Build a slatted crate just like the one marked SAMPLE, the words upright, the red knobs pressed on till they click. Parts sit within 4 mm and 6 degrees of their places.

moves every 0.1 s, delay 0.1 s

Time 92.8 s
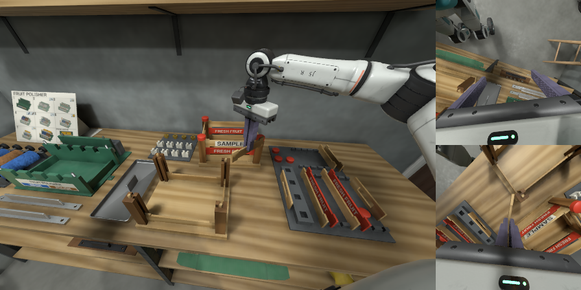C537 R522581351501600500435500576005e583520314 L384561269500600500406500466128e372514198

R447496489500486500500e459493509
R448498489500486500500e457494507
R448498489500486501500e457496505
R448499489500486501500
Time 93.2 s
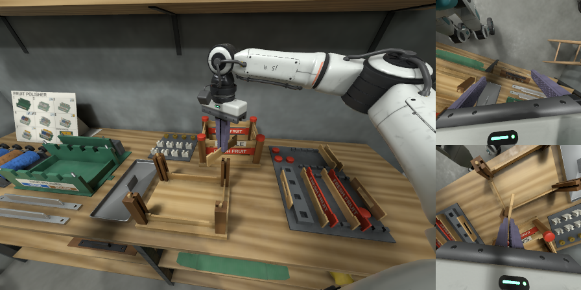C537 R498579346501600500420501560005e564518317 L384561269500600500406500466128e372514198

R447499490501486501500
R447499490501486501500
R448499489500486500500
R450499489500487500500
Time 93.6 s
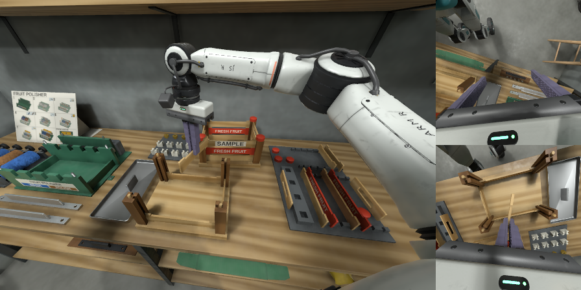C537 R475579342501600500409501541005e541519316 L384561269500600500406500466128e372514198

R453499490501487501500
R461500492501489501500
R469500494501492501500
R479499496501495501500
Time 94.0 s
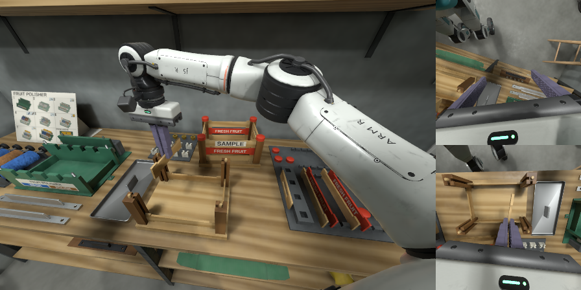C537 R456579337501600500403501524005e523520309 L384561269500600500406500466128e372514198

R488499498500497501500
R494500500500498500500
R498500500
hold
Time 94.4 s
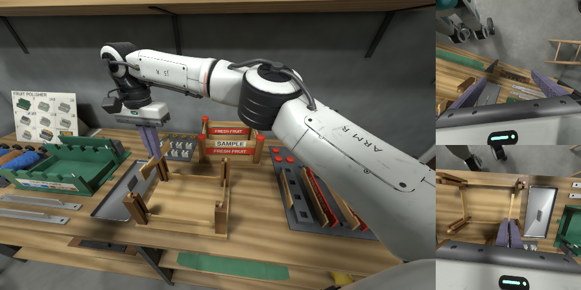C537 R450579336500600500402500520005e519521307 L384561269500600500406500466128e372514198

hold
hold
hold
R500500501
hold
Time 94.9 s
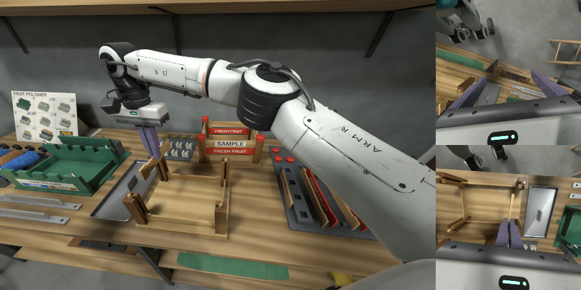C537 R451579336500600500402500520005e519521307 L384561269500600500406500466128e372514198

hold
hold
B499500505
B499500517
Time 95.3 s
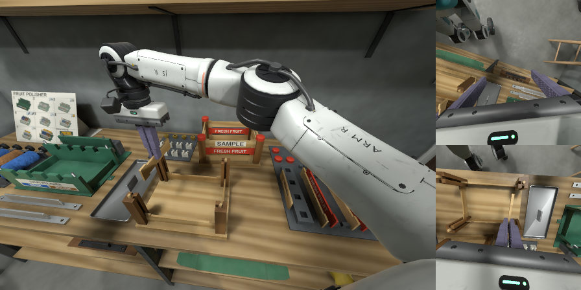C537 R451579337500600500402500520005e519521307 L384561269500600500406500466128e372514197

R500499500 B500500530
R499499499 L499500499 B501500533
B500500522
R501500501 L501500501
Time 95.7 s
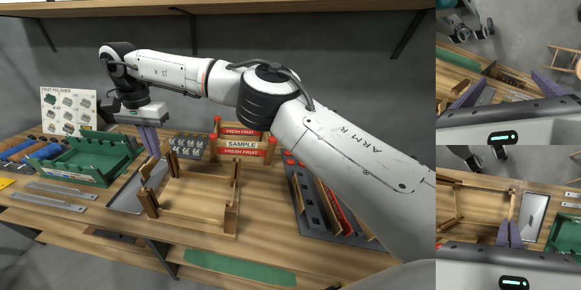C537 R451578336501600500402501520005e519521307 L384561269500600500406500466128e372514197

hold
hold
hold
hold
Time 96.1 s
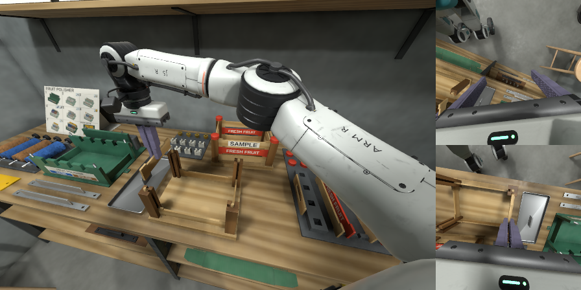C537 R451578337500600500402500520005e519521307 L384561269500600500406500466128e372514198

hold
hold
R500505501
R500509501
R500511501500500501500
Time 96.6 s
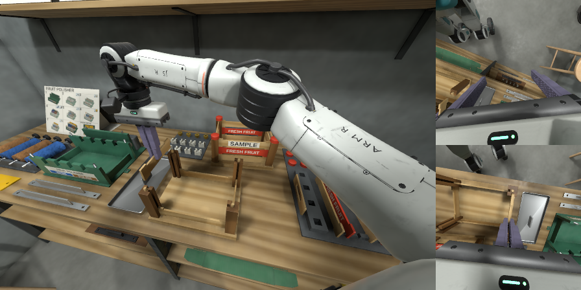C537 R451580337501600500402501520005e519522308 L384561269500600500406500466128e372514198

R500510500
hold
R500501500
hold
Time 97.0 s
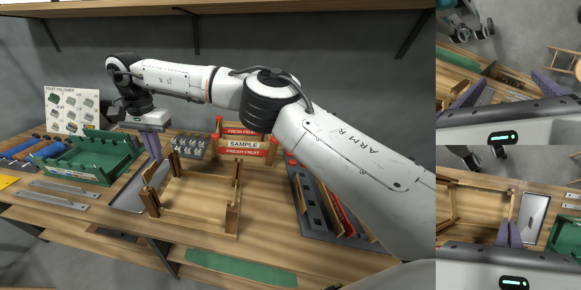C537 R451583337500600500402500520005e520523309 L384561269500600500406500466128e372514198

hold
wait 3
R499504500500500499500
R498508500500500498500
R499509500
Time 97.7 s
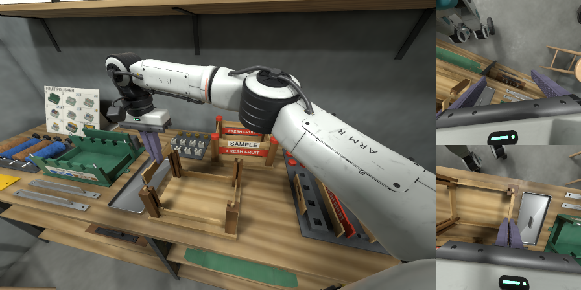C537 R450584337501600500402501520005e518524308 L384561269500600500406500466128e372514198

R500507499
R500506500
R500505500
R500503500
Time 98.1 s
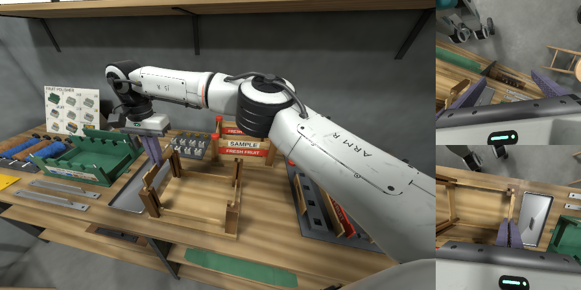C537 R450587337501600500402501520005e519525308 L384561269500600500406500466128e372514198

hold
hold
R500508500
R500517500
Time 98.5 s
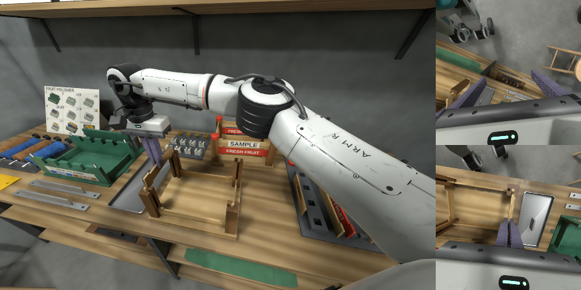C537 R450588337501600500402501520005e519526309 L384561269500600500406500466128e372514198

R500525500
R500530500
R500533500
R500534500
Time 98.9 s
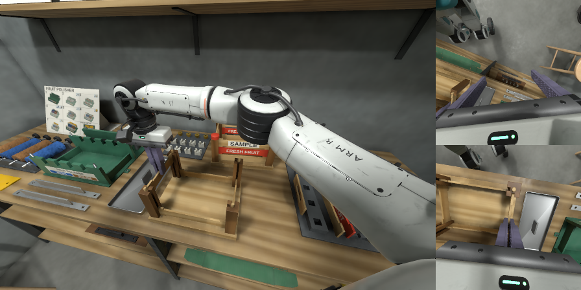C537 R450600337502600500402502520005e519532310 L384561269500600500406500466128e372514198

R500533500
R500531500
R500527500
R500522500
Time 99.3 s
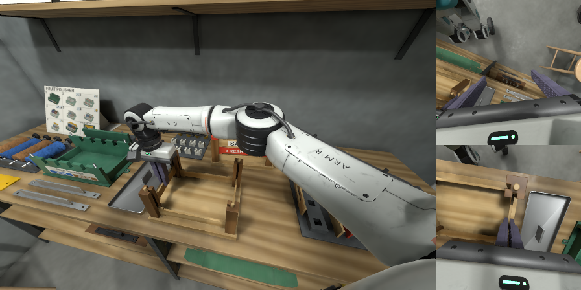C537 R450614337502600500402502520005e519540310 L384561269500600500406500466128e372514198

R500515500
R500508500501500500514
R500504500
hold
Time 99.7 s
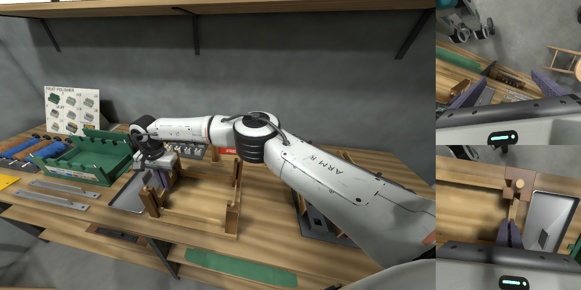C537 R450620337502600501402501520005e519542310 L384561269500600500406500466128e372514198

hold
hold
hold
hold
hold
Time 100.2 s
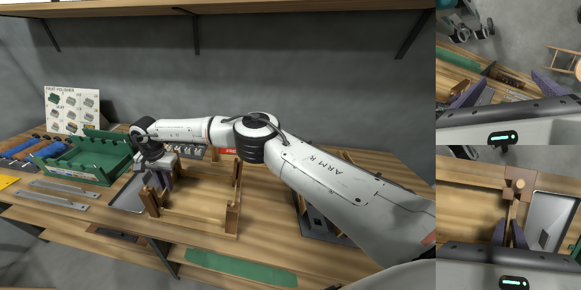C537 R450620337502600501402501520019e519542310 L384561269500600500406500466128e372514198

R500491500
R500482500500500500497
R502476500
R508474500
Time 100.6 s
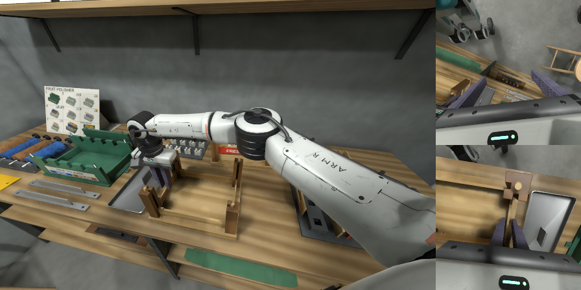C537 R451614337501600501402501520016e520538311 L384561269500600500406500466128e372514198

R526483499
R543494497
R552500497499501500500
R553502497
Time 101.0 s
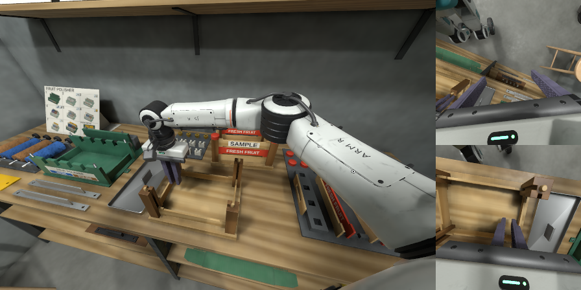C537 R467609336501600501402501520016e539533318 L384561269500600500406500466128e372514198

R552502497
R553502497e551494504
R553502497e551495500
R553502496e549499497
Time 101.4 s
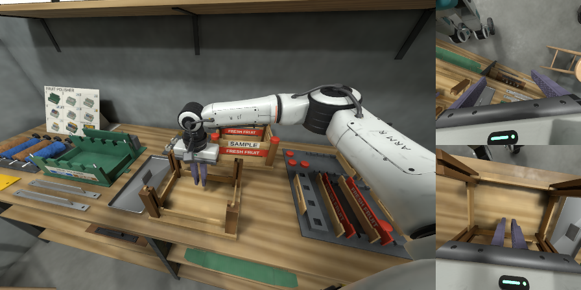C537 R490610335501600501402500520016e562531320 L384561269500600500406500466128e372514198

R553502496e550499493
R552503497499500500500e550498489
R552503497e548501486
R552502497
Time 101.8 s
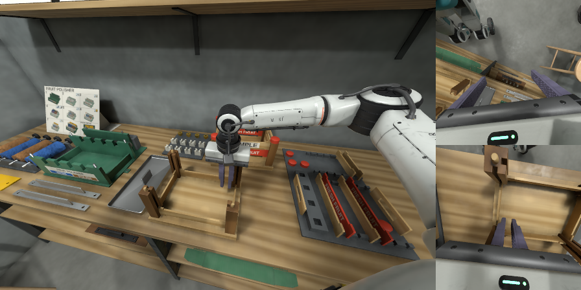C537 R513611333500600501402500520016e585531315 L384561269500600500406500466128e372514198

R552501497
R552501497499501499500
R552502497
R552502497
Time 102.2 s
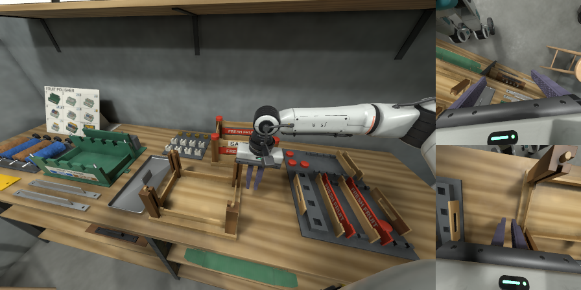C537 R536611332500600500402500521016e605534304 L384561269500600500406500466128e372514198

R552502497
R552502496
R552502496
R551502495
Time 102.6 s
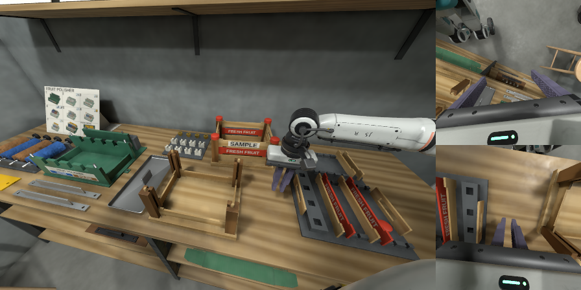C537 R559612330500600500402500521016e621538288 L384561269500600500406500466128e372514198

R551502493
R551501492500501500500
R551501490
R550502489e513512459
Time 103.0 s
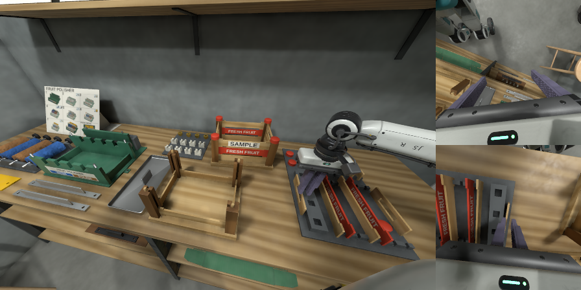C537 R582613327499600500402499522016e631542269 L384561269500600500406500466128e372514198

R548502490e510512464
R544502491e507511468
R537501492
R529501493
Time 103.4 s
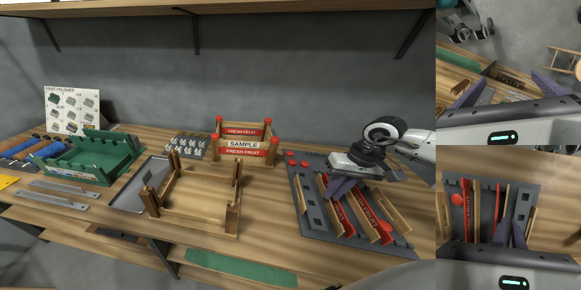C537 R601613322499600500402499522016e635547255 L384561269500600500406500466128e372514198

R520501496
R512500498
R506500499
hold
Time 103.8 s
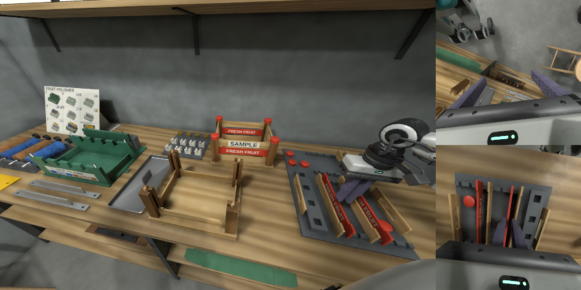C537 R608614321500600500402500522016e635547251 L384561269500600500406500466128e372514198

hold
hold
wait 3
R500506501499500500500
R500513501499499500500
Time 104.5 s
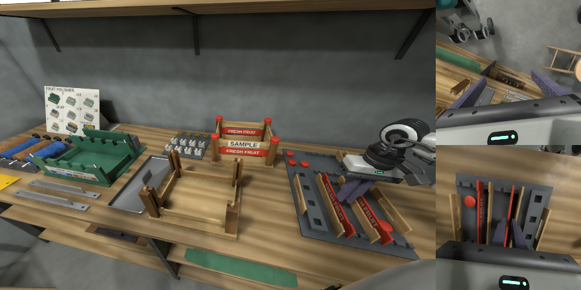C537 R608615321500600499402500522016e635547252 L384561269500600500406500466128e372514198

R500517501
R500518500
R500514499
R500509499
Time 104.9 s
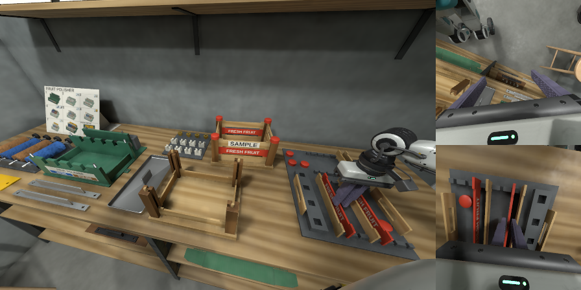C537 R608622321500600499402500521016e635546252 L384561269500600500406500466128e372514198

R500504500500500500500
hold
hold
R500500500500500500484
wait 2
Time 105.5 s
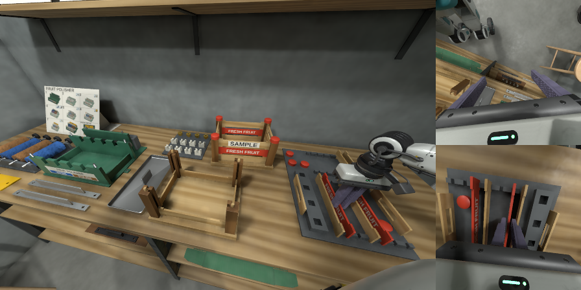C537 R608623321500600499402500521016e635546253 L384561269500600500406500466128e372514198

hold
hold
hold
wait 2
R500492500
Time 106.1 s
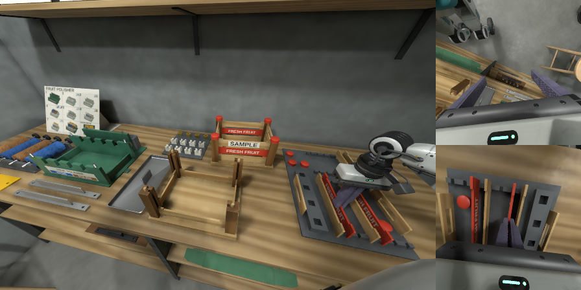C537 R608623321500600499402500521005e635546253 L384561269500600500406500466128e372514198

R500484500
R500478500e500504498
R498475500500501500500
R485473499500505500500
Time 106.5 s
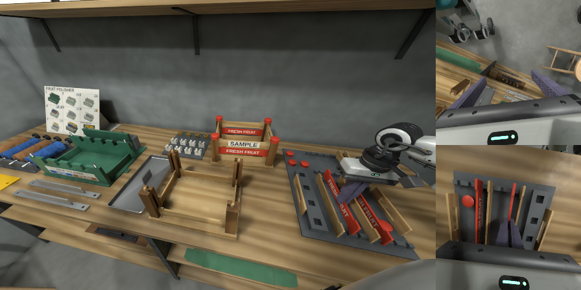C537 R607614321500600499402500522005e635547252 L384561269500600500406500466128e372514198

R470473498499510500500
R459475497499513500500
R453478496500515500500
R451480496500516500500
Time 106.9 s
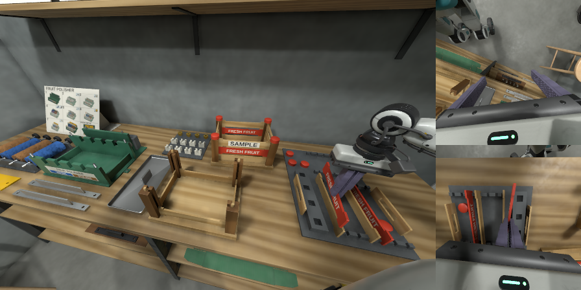C537 R591603320501600499408501540005e634544260 L384561269500600500406500466128e372514198

R451481496500516501500
R451481496500516501500
R451480496499516501500
R451480497499517501500
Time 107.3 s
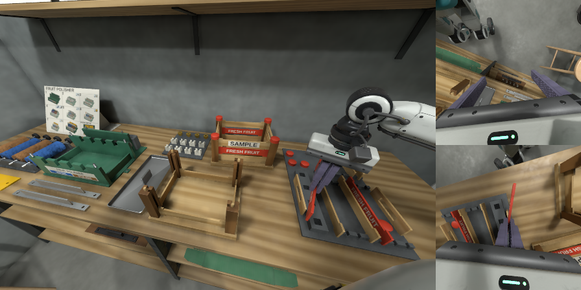C537 R569594318501600499421501561005e629539276 L384561269500600500406500466128e372514198

R451480497500517501500e477480538
R451480496500516501500e475477536
R451480496500516501500e471477535
R451482496500517501500e466478534
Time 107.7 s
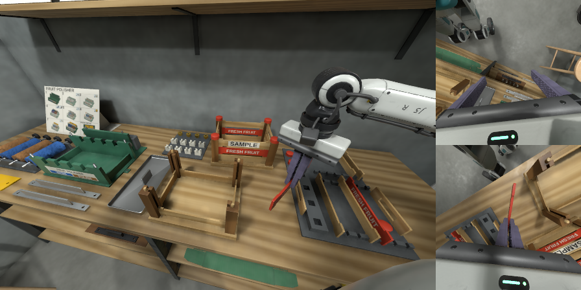C537 R547585317500600499438501579005e617530293 L384561269500600500406500466128e372514198

R451484496500517500500e463478532
R449488496500517501500e460479529
R448491496500517501500e457481526
R448494496500517501500e455482522
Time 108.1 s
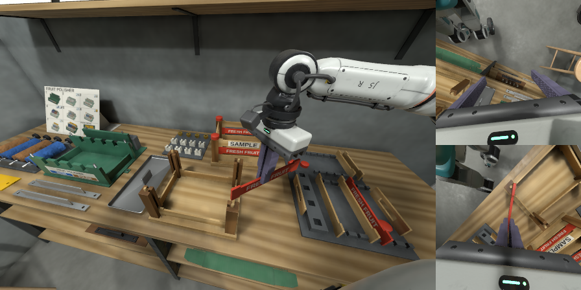C537 R525579315501600499461502592005e598520306 L384561269500600500406500466128e372514198

R447497496501517501500
R447498496501518501500
R448498496500518501500
R448498497500517501500
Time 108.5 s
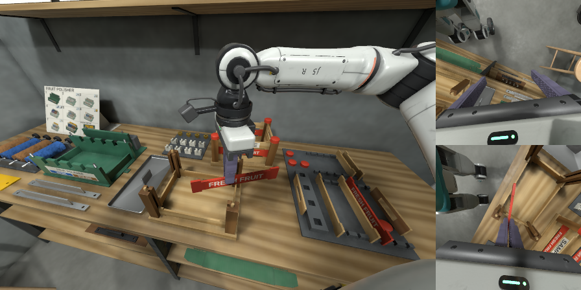C537 R501578313501600499487501599005e576514314 L384561269500600500406500466128e372514198

R448498497501517501500e450489504
R450498497501517501500e452489500
R454499497501515501500e456492497
R464506498500512501500
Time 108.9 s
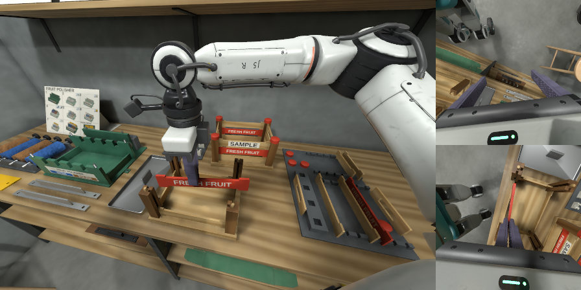C537 R479577311501600499512501599005e554510314 L384561269500600500406500466128e372514198

R476512499500508501500
R488513500500504501500
R496510501
R500506500
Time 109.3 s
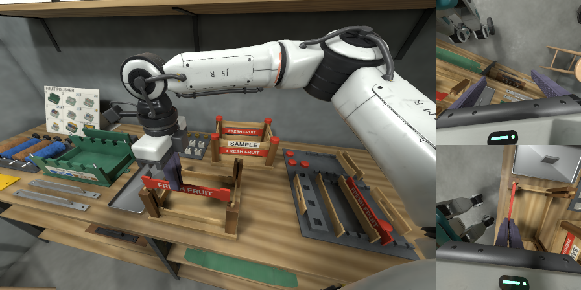C537 R472582310500600499520501598005e548511314 L384561269500600500406500466128e372514198

hold
hold
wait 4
R501504500501500500500
R501508500
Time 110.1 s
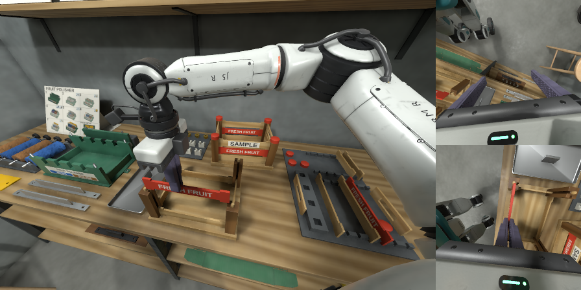C537 R473583310500600499520501598005e548512315 L384561269500600500406500466128e372514198

R501509500
R500508500
R500506500
R500505500
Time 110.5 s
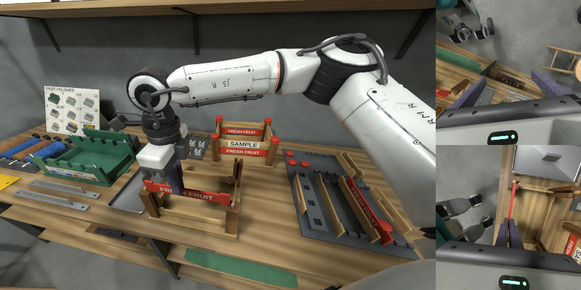C537 R473587310500600500520500598005e548513315 L384561269500600500406500466128e372514198

hold
R500501500
hold
hold
R500509500
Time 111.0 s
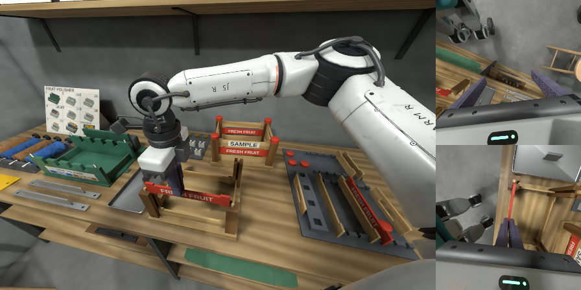C537 R473588310500600500520500598005e548514315 L384561269500600500406500466128e372514198

R500520500
R500530500
R500535500
R500533500
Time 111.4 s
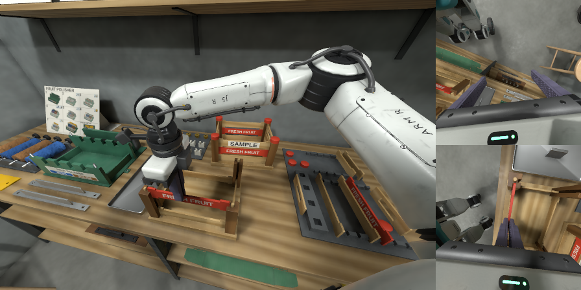C537 R473598310500600500520500598005e547519317 L384561269500600500406500466128e372514198

R500527500
R500519500
R500511501501500500514
R500505500
